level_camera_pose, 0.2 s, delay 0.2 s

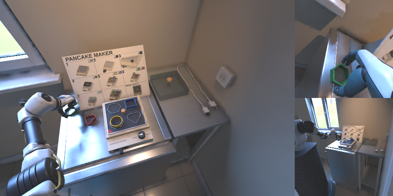R -435 628 437, 0 100 0, 6 0 100, 68, tips 15 5 124, 24 89 125, 6 89 126, -10 40 66, -22 39 60. Base. Camera 1503, 0 77 64, 100 0 0
R391657359500600500506500600068t500500500i500500500m500500500r500500500l500500500 B500500500

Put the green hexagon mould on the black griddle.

R391658359500600500506500600062t500505500i500495500m500495500
